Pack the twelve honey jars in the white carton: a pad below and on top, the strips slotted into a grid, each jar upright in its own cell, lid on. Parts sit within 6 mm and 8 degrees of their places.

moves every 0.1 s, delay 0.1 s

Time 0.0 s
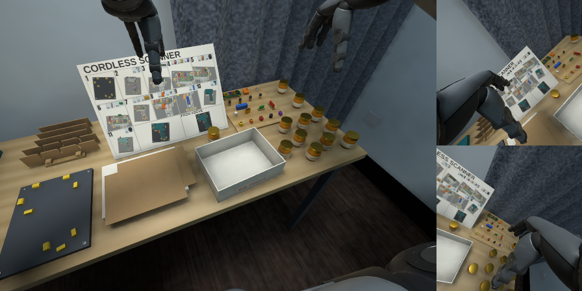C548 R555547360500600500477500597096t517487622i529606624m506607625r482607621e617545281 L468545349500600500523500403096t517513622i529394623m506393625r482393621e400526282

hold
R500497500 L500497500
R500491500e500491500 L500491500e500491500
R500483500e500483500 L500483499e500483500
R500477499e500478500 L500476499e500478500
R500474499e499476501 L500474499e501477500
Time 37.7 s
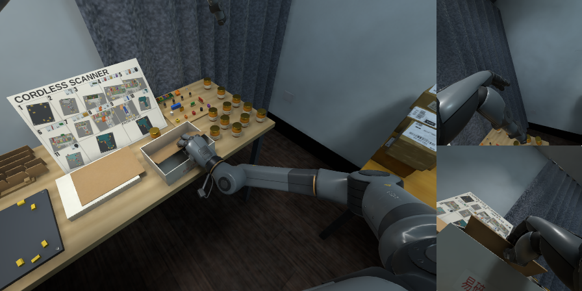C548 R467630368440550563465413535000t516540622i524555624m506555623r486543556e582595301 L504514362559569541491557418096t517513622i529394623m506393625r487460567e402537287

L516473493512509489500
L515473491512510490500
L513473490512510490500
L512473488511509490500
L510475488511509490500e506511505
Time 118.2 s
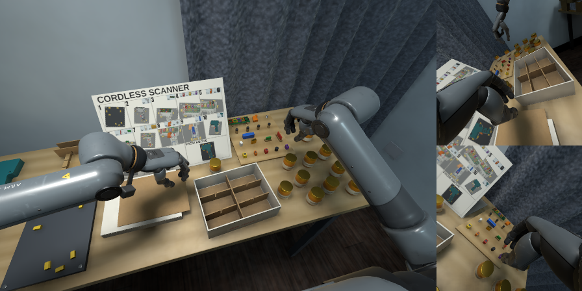C548 R561611363503600509465493593018t517530623i525564624m506564625r487540567e601605264 L464620329514599504425513435020t517471623i525435624m506435625r487460567e374559249

L447500505500486501500
L447501506500486501500
L447502507500485501500
L447502510500486501500
L447502512500486502500
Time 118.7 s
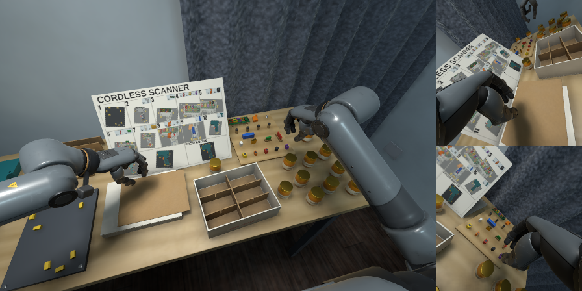C548 R561611363503600509465493593018t517530623i525564624m506564625r487540567e601605264 L434621333511599507446512417020t517471623i525435624m506435625r487460567e371550235

L448503514500485502500e500489493
L449503516500485501500e500495496
L450503520500486501500e500501501
L451505522500486502500
L453505525500486502500
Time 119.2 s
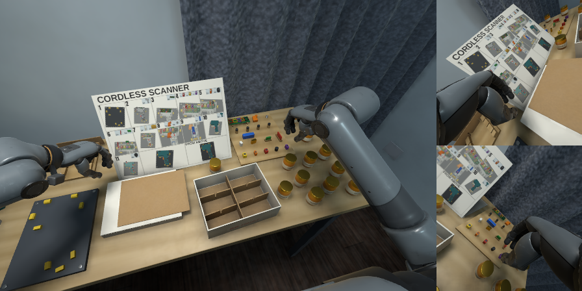C548 R561611363503600509465492593018t517530623i525564624m506564625r487540567e601605264 L409622341508599509467511406020t517471623i525435624m506435625r487460567e371548233

L455505527500486501500
L456505530500485501500
L457506532500485502500
L459506535500486502500
L462507537500486502500
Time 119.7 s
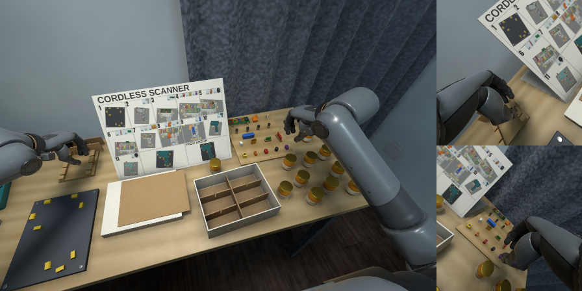C548 R561611363503600509465493593018t517530623i525564624m506564625r487540567e601605264 L384625357504599510494510401020t517471623i525435624m506435625r487460567e372555242

L467507538500486502500
L472507537500487502500
L480504530500490502500e515510531
L489502520501494501500e511505520
L495501509501497501500e505502510
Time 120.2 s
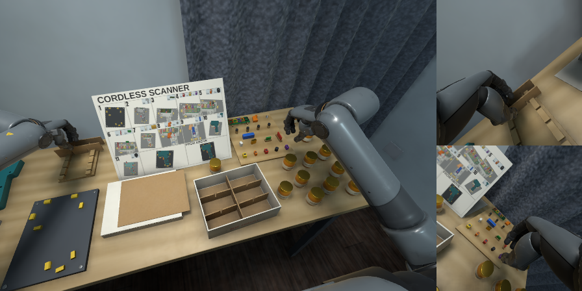C548 R561611363503600509465493593018t517530623i525564624m506564625r487540567e601605264 L366629375500600509518509402020t517471623i525435624m506435625r487460567e379564259

R500500499 L499500502e501501504
hold
hold
L501504500t500499500i500502500m500503500
L501508500t500497500i500504500m500504500
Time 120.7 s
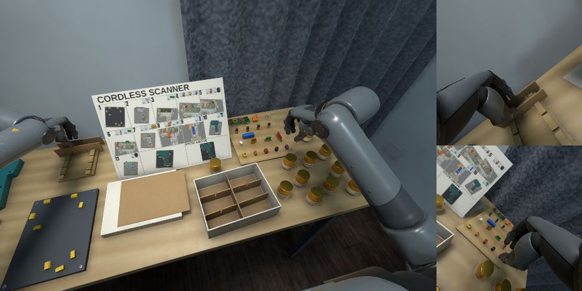C548 R561611363503600509465493593018t517530623i525564624m506564625r487540567e601605264 L365629378499600510520510403020t517471623i525435624m506435625r487460567e380565262

L501511499501500501500
L501513499t500497500i500501500
L500514499t501489498i500504499m500505498r500500498
L500513500t500501500i500499500m500501500r500501500
L500510500t500496499i500503499m500503499r500500499
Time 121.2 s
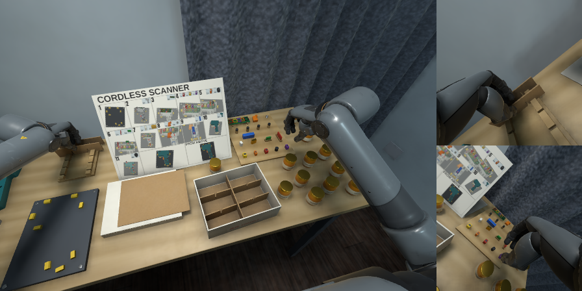C548 R561611363503600509465493593018t517530623i525564624m506564625r487540567e601605264 L365636377498599510520511403007t518464622i525440624m506441624r487460566e382568263

L501506500t499504501i500499501m500498501r500500501
hold
hold
L499500500
hold
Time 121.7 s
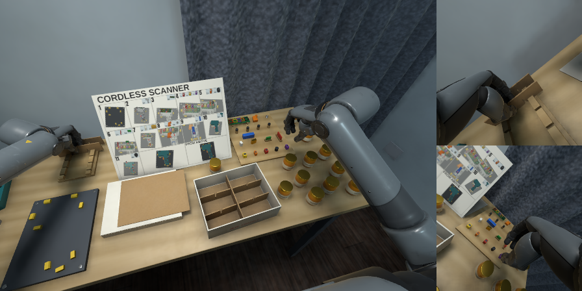C548 R561611363503600509465493593018t517530623i525564624m506564625r487540567e601605264 L365638378498599510520511403011t517467623i525439625m506440624r487460566e382569263

hold
L500500501t500496500i499505499m500504500
L500500502i499506499m500505500
Lt500496500i500505500m500505500
Lt500496500i500504500m500505500
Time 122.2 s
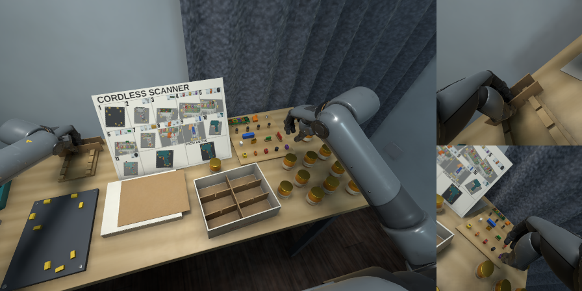C548 R561611363503600509465493593018t517530623i525564624m506564625r487540567e601605264 L365639378498599510520511403004t517464623i524444624m506443625r487460567e382569263

Li500504500m500505500
Lt500501500i500501500m500501500
L500498500t501494498i500502499m500502498r500500499
L500495500t502488496i500505498m500504497r500500497
L500487500t502485494i499507497m500506496
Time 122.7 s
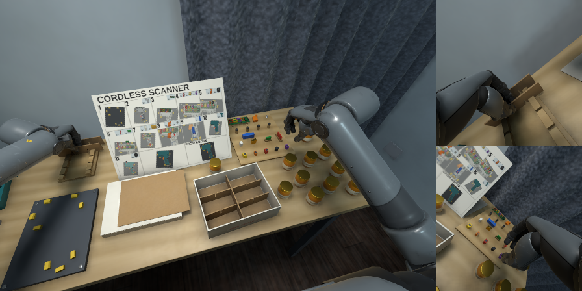C548 R561611363503600509465493593018t517530623i525564624m506564625r487540567e601605264 L365638378498599510520511403001t517463623i524446625m506446625r487460566e382569263

L500481499r500500497
L500475498500501500500i499508497m500507497r500500497
L502472496r500500497
L506474486499504500500r500500497
L512479474499507500500m500506497r500500497
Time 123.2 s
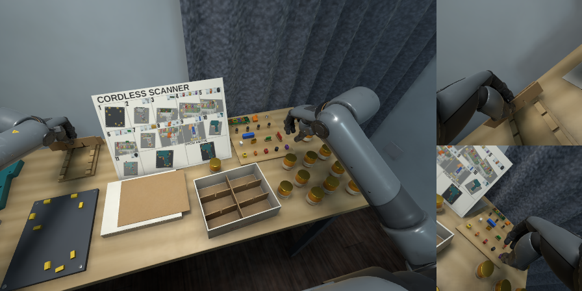C548 R561611363503600509465493593018t517530623i525564624m506564625r487540567e601605264 L365627377498599511519511402000t517461622i524446624m506447624r487460561e379564260

L519486464500510500500e484478463
L527490459500512500500t501486495r500499498
L535494460499513499500
L541495465499513499500
L545496471499514499500r500499499
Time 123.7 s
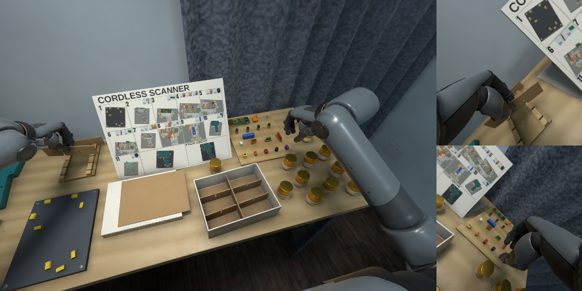C548 R561612363503600509465493593018t517530623i525564624m506564625r487540567e601605264 L380619357499599511498511401000t517461623i524446624m506447624r487459558e372552240

L548498474499514500500
L549498476499513500500
L550498479500513499500
L551499482500514499500
L552499483499514500500
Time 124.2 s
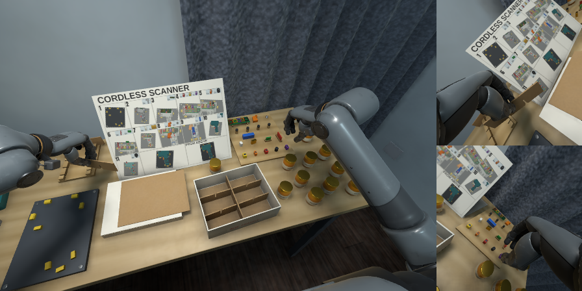C548 R561612363503600509465493593018t517530623i525564624m506564625r487540567e601605264 L406618344501599511473511404000t517461623i524446624m506447624r487458557e371549234

L553499485499513500500
L553500487500513500500e501506510
L553500487500513500500e500507513
L552500488500513500500
L553500490500514500500
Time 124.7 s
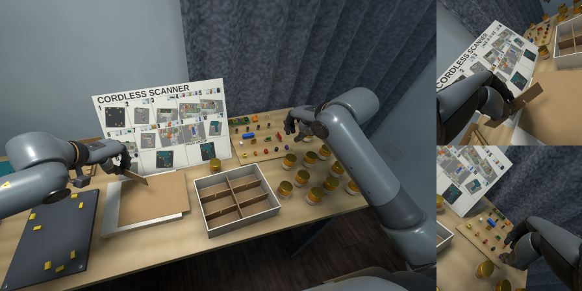C548 R560611363503600509465493593018t517530623i525564624m506564625r487540567e601605264 L435617336503599510450510414000t517461623i524446624m506447624r487458557e371552239

L553500491500514500500
L553501491500513500500
L554501492500513500500
L554500493500513500500
L553501493500513500500e517515534
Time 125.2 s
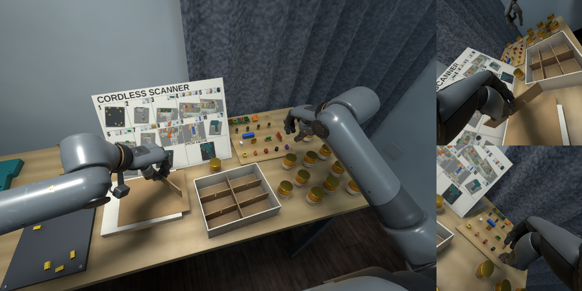C548 R561611363503600509465493593018t517530623i525564624m506564625r487540567e601605264 L465617331504599509430509430000t517461623i524446624m506447624r487458557e377563255

L553501494501513500500
L554501495501513500500
L554502496500513500500
L553502498500513500500
L553502499500514500500
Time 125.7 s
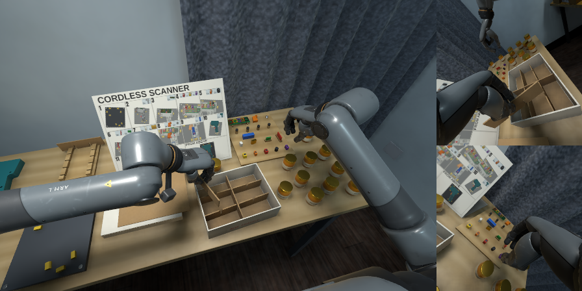C548 R561612363503600509465493593018t517530623i525564624m506564625r487540567e601605264 L492619328506599508416509447000t517461623i524446624m506447624r487458557e388570271

L553502501501513499500e538503534
L551503504501512499500
L545504507501512500500
L532503508500509500500
L519502508500505499500
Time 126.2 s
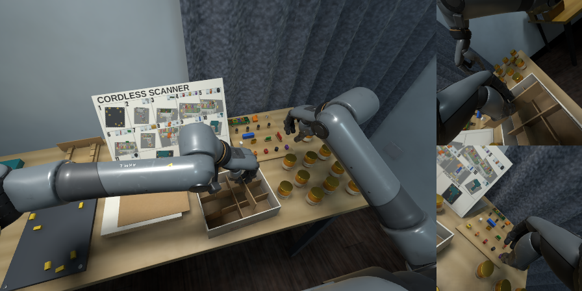C548 R560611363503600509465493593018t517530623i525564624m506564625r487540567e600605264 L522621329507599507405509471000t517461623i524446624m506447624r487458557e412571290

L508500505
L501500501
hold
hold
L502502499500502500500m500505498r500499499
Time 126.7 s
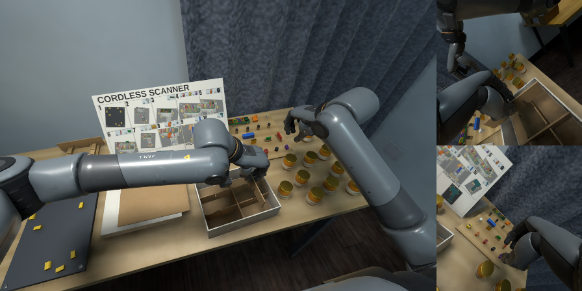C548 R561611363503600509465493593018t517530623i525564624m506564625r487540567e601605264 L525621331508599507404510474000t517461623i524446624m506447624r487458557e414571291

L503504498
L502505498500501499500
L501505499
L500504499
L501504498
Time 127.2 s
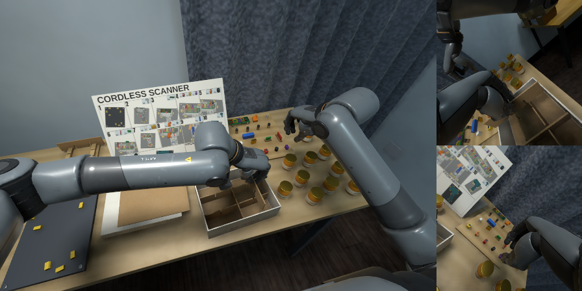C548 R561611363503600509465493593018t517530623i525564624m506564625r487540567e601605264 L526623330509599507404511476000t517461623i524446624m506447624r486457556e414573291

L501503497
L501503498
L500504499
L500505500498500500500
L499505501496500499500
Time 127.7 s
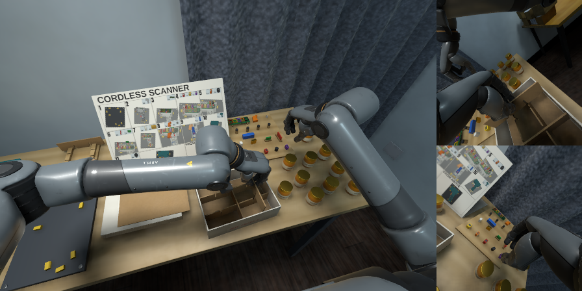C548 R560611363503600509465493593018t517530623i525564624m506564625r487540567e601605264 L527625329509599506404510476000t517461623i524446624m506447624r486457556e415574291

L499504502496501498500
L499504501497500499500
L500503501498500499500
hold
L500500500
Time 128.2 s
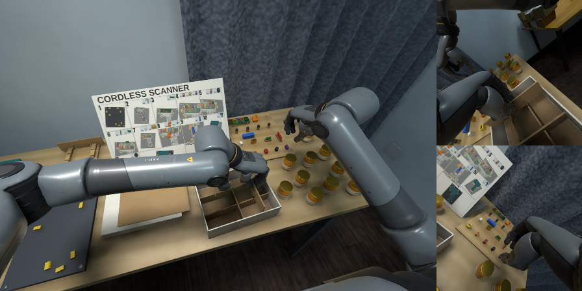C548 R561611363503600509465493593018t517530623i525564624m506564625r487540567e601605264 L527627330511599500404511475000t517461623i524446624m506447624r486457556e415574291

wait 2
L499501500
L499502500501499500500
L499504500502499500500t502487496i499508497m500506497
L499505500
L500505500
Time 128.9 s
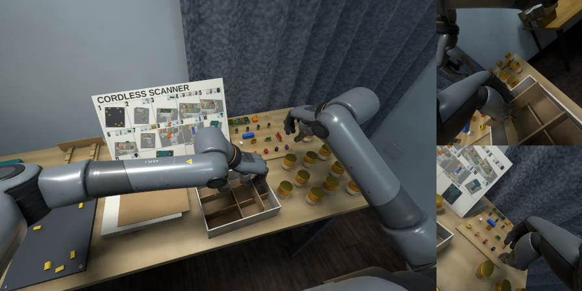C548 R561611363503600509465493593018t517530623i525564624m506564625r487540567e601605264 L526629330511599502404512475000t517461623i524446624m506447624r486457556e415576290

L500505500
L500505500
L500505500
L500505500
L500506500
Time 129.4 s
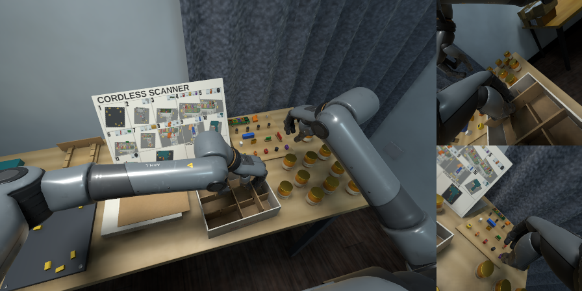C548 R561611363503600509465493593018t517530623i525564624m506564625r487540567e601605264 L526631330512599502404512475000t517461623i524446624m506447624r486457556e415577290

L500507500
L500507500
L500506500
L500507500
L500507500
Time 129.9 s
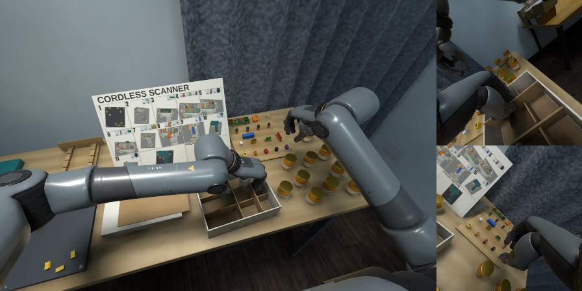C548 R561611363503600509465493593018t517530623i525564624m506564625r487540567e601605264 L526634330512599502404512475000t517461623i524446624m506447624r486457556e416578290

L500507500
L500506500
L499507500
L499508500
L500507500
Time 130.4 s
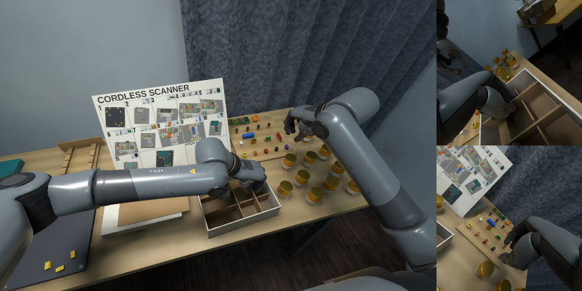C548 R561611363503600509465492593018t517530623i525564624m506564625r487540567e601605264 L526637330511599502404512475000t517461623i524446624m506447624r486457556e416580289

L500506500
L500506500
L500506500
L500505500
L500505500
